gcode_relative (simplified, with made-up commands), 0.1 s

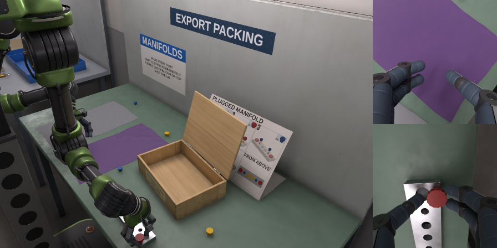R 132 -500 43, 0 0 -100, -100 0 0, 30, tips 0 -24 146, 12 23 146, -12 23 146. L 214 59 105, 24 -28 -93, -86 -50 -7, 30, tips 0 24 146, 12 -22 146, -12 -23 147. Base. Camera -162 -1053 871, 56 63 -54, 75 -66 1

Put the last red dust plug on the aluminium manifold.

T1 G91 G1 X0.0 Y0.0 Z0.0 A0.0 B0.0 C0.0 S29.8
T2 G91 G1 X0.0 Y0.0 Z0.0 A0.0 B0.0 C0.0 S30.0
